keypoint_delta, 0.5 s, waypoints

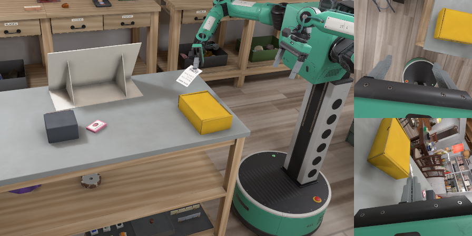R 146 814 1664, -14 26 -96, -22 -95 -23, 0. L 451 621 1300, -24 97 -10, -41 -1 91, 90. Base. Camera 1823, 4 56 83, 100 -7 0

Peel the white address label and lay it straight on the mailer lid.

R499501502499495498501503500 L499500502500500500500499500 B500500500
